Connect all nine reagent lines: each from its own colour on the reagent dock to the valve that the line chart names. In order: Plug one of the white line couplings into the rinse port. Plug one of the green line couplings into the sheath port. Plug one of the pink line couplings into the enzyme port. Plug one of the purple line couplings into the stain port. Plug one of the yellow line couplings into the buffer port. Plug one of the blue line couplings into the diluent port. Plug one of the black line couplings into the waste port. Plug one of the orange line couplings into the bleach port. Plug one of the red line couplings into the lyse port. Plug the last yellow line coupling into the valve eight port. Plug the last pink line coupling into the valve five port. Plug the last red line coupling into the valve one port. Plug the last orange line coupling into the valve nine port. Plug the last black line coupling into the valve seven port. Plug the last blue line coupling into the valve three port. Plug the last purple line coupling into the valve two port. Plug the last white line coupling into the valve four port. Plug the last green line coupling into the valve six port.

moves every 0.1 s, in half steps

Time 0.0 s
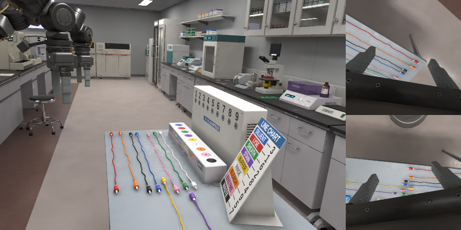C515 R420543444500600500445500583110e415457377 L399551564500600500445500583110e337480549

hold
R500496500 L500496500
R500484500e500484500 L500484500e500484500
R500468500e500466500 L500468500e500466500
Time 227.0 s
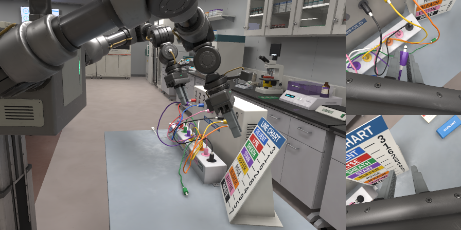C515 R546559432545588487473500404032e493473390 L515561532539588474445499416015e459488600

L509500614502470501500e441518552
L509500614502470501500e443518545
L509500614503472499500e442518542
L507500614503472499500e446520537
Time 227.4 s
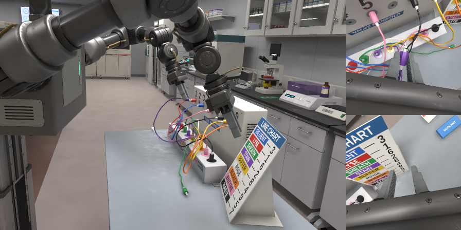C515 R546559432545588487473500404032e493473390 L517561556544588483464500407015e446492611

L507500614500470500500e450520532
L508500616500470500500e453518527
L509500614502472501500
L508502612502472501500
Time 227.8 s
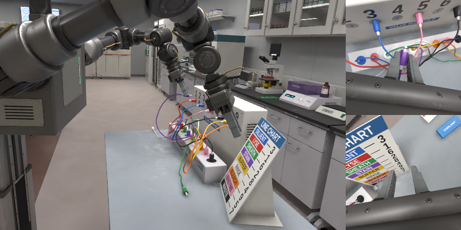C515 R545559432545588487473500404032e493473390 L518561581546589493485499401015e435496617

L507504607503470499500
L507516595501468498500
L505530582500466500500
L509544564502466501500
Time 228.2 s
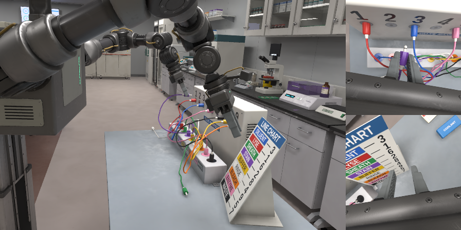C515 R545559432545588487473500404032e493473390 L520566601546588504509499400015e431501620

L514552547503470499500e514508496
L519548532503478499500e521510494
L524536523500484500500e526508492
L523524514500492500500
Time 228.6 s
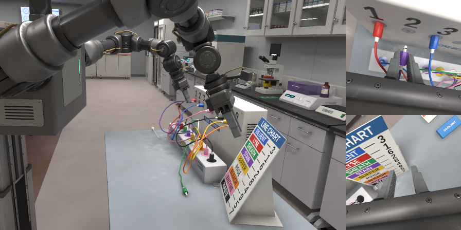C515 R546559432545588487473500404032e493473390 L524575608545589511524500403015e435503618

L517514506
L510504501
hold
hold
hold
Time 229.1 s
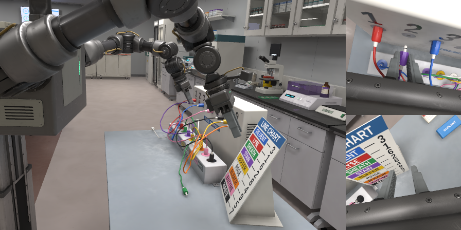C515 R545559432545588487473500404032e493473390 L526576608546588512524500403015e437503618

hold
L508500501
L518500502
L526500504499498497500
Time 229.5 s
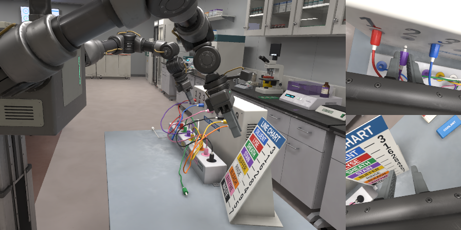C515 R545559432545588487473500404032e493473390 L529576608545588512524500403015e439503617

L530500506
L527500507
L525498506501500496500
L529498507502500494500
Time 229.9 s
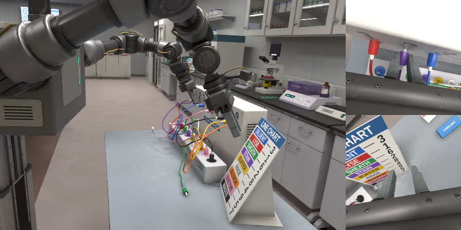C515 R545559432546588487473500404032e493473391 L533576609546588512525500403015e442503615

L537498510502500492500
L539498511503500490500
L543498510504498489500
R510504503 L543498510
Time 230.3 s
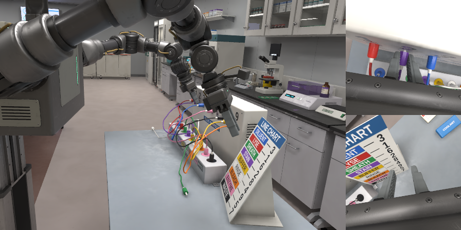C515 R544558432546588487473500404032e493473391 L534576610547587512525500403015e444503614

R512506502
hold
hold
R510506503
hold
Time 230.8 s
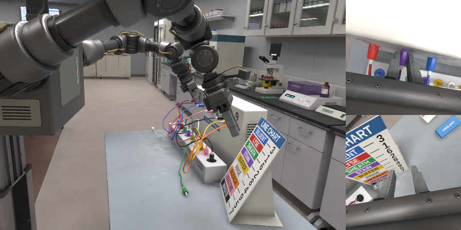C515 R544558431546588487473500404032e493473390 L535576610547588512525500403015e445503614

L535498507
R511506504 L528498505501500492500
L518498504500500494500
R509506505 L510500501501500496500
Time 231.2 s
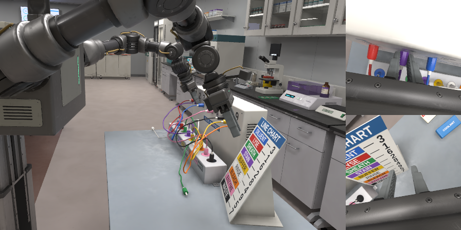C515 R545559432546588487473500404032e493473390 L535576610547588512525500403015e444503614

L504500499501500498500
R504502501 L501500498500500500500
L497500497
L495500496
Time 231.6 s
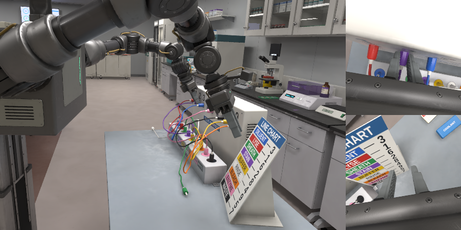C515 R546559432545588487473500404032e493473390 L535576610547588512525500403015e444503615

R500500500
hold
hold
L498498499500500500500 B500500500
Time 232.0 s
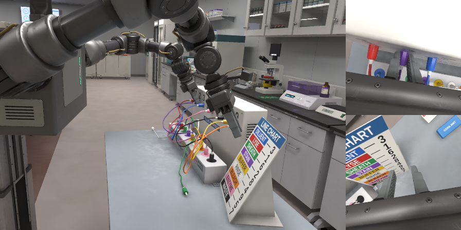C515 R546559432545588487473500404032e493473391 L535576610547588512525500403015e443503615

hold
hold
hold
L498498499500500500517
hold
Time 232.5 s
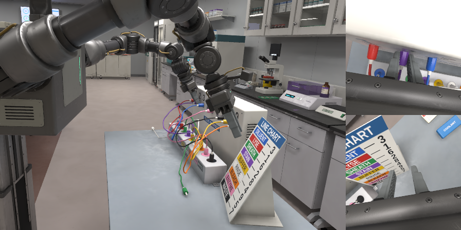C515 R546559432545588487473500404032e493473390 L535576610547588512525500403024e444503615

hold
hold
hold
hold
L492492498
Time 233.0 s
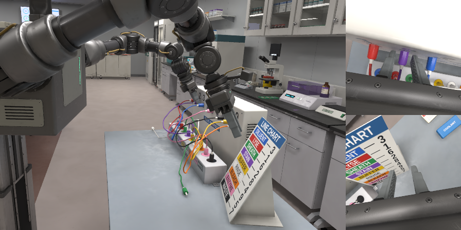C515 R546559432545588487473500404032e493473390 L534576610547588512525500403032e443503615

L485482495
L478464495497498501500
L476452496496498501500
L476448503492494498500
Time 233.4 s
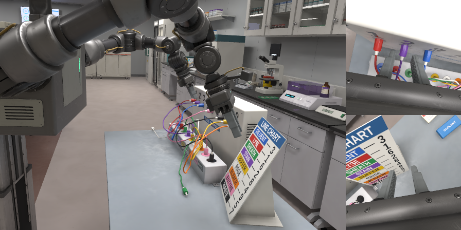C515 R546559432545588487473500404032e493473390 L530568609547588511526498403032e440501616

L481454513486488498500
L490464524480484498500
L498472533476480496500
L498476537475476494500
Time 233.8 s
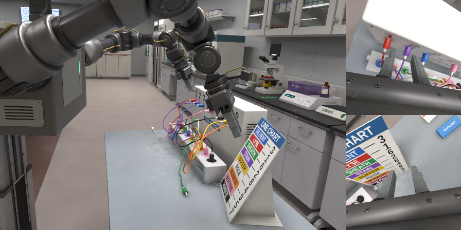C515 R546559432545588487473500404032e493473390 L528561615548588503538483409032e434500618

L494472538475474494500
L486466542475474494500
L481462544477472494500
L477460545477470494500
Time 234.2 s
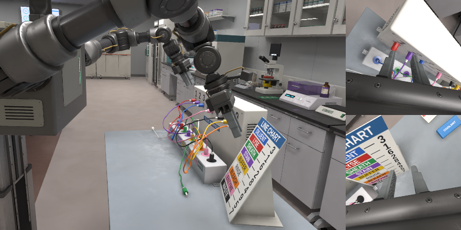C515 R546559432545588487473500404032e493473390 L525553624552585497554465424032e429501620

L476458543476472496500
L474458542476472496500
L470460539477472494500
L466468533477472494500
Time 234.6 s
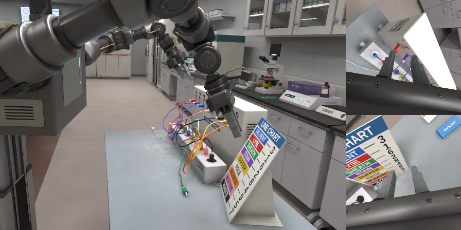C515 R546559432545588487473500404032e493473390 L519545633556583493567450445032e424501622

L463478528478470497500
L463494524479470499500
L462512519482472503500
L462538515487472508500
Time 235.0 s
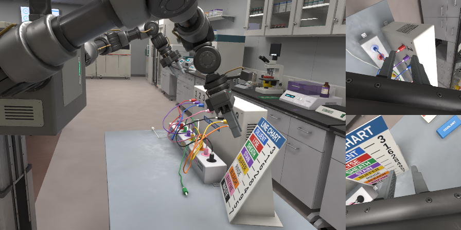C515 R546559432545588487473500404032e493473390 L510545638557582494577444468032e417505624

L464560513490470511500
L467582510494470517500
L467598510497472522500
L465604510499472523500e500512500
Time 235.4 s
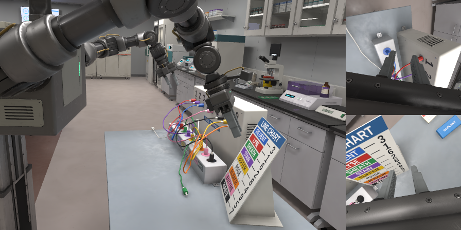C515 R546559432545588487473500404032e493473390 L503564640546589502588454488032e413510625

L461604508503474524500
L455600508506476525500
L449598509508478526500
L446596512510478527500
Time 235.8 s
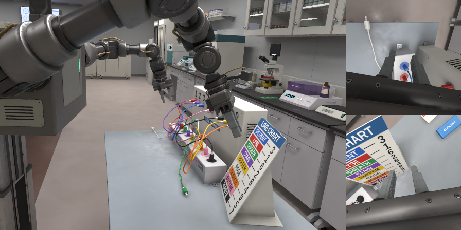C515 R546559432545588487473500404032e493473390 L493585642527595513596472503032e415512625

L444596511512478527500
L442594509514480528500
L442592509514480528500e539510492
L446584510513482525500e543510491
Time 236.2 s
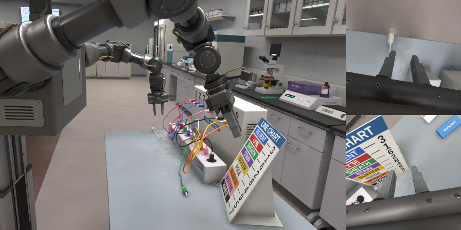C515 R546559432545588487473500404032e493473390 L481606644505597525598491517032e421515624

L455570508510484520500e541512490
L465552503508488515500
L479532501505494510500
L489514501
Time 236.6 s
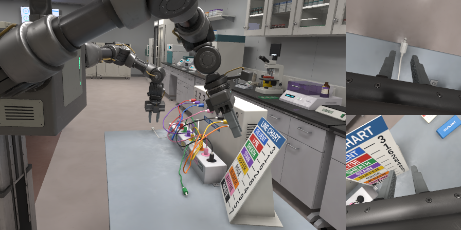C515 R546559432545588487473500404032e493473390 L475616645493595530597499523032e428518622

hold
hold
hold
L501510503
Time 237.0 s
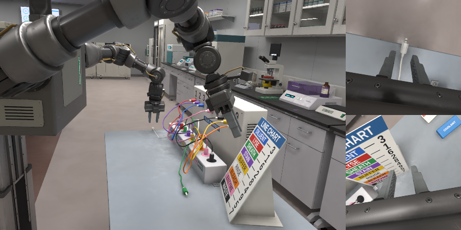C515 R546559432545588487473500404032e493473390 L475616645494595530597499523032e428518622

L502522507
L500534513e512520496
L499542515e512526496
L498542514500500500500
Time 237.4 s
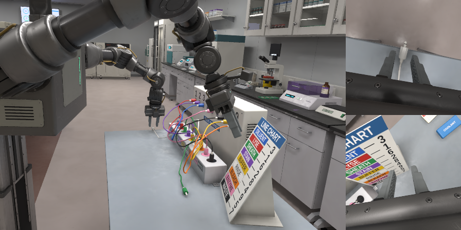C515 R546559432545588487473500404032e493473390 L475624648493595530597500523032e430521622

L498534512
L498522508
L499514504
hold
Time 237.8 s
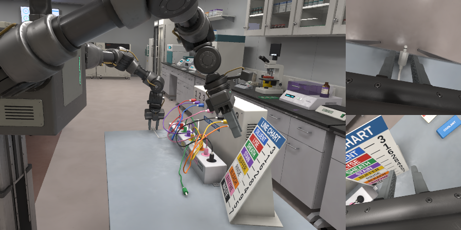C515 R546559432545588487473500404032e493473390 L474629650493595530597500523032e432524621

hold
hold
L500500500500500500468
hold
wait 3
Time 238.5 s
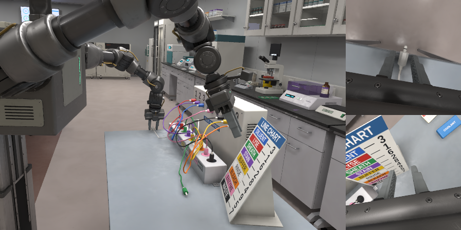C515 R546559432545588487473500404032e493473390 L474629650493595530597500523029e432524621

hold
hold
hold
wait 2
L501490496
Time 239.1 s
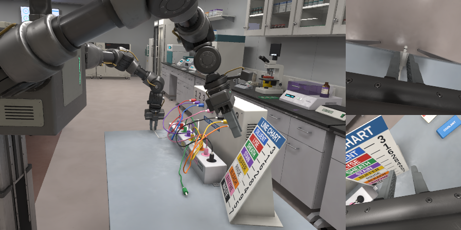C515 R546559432545588487473500404032e493473390 L474629650493595530597500523015e432524621

L502478494
L507460492
L513446492497504497500
L530434493492508493500
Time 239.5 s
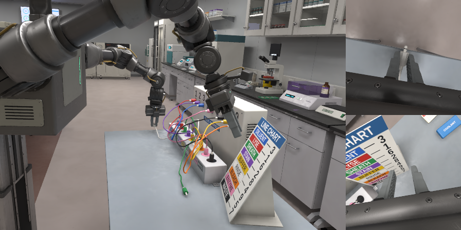C515 R546559432545588487473500404032e493473390 L476621648495596529598499522015e429521622

L546430496487514489500
L561430501483518486500
L574432505481520481500
R500500500 L580432505480522479500
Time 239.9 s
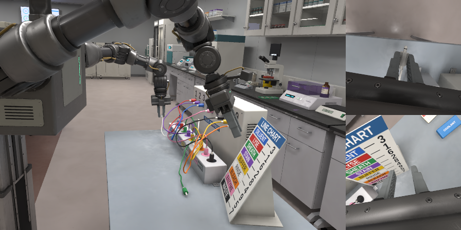C515 R546559432545588487473500404032e493473390 L486608648505598519599492512015e428516622

L577432504480524479500
L569428502481526481500
L563424502483528482500
L549420497489528482500e523466488
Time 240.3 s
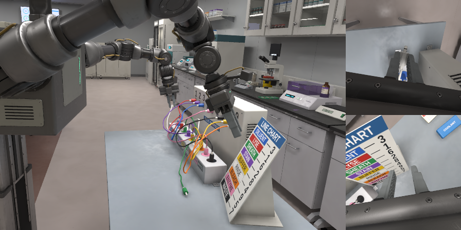C515 R546559432545588487473500404032e493473390 L504591649523597500597477494015e435512620

L540416494493530483500
L532414493495532484500
L527414490495534484500
L524418485496534486500
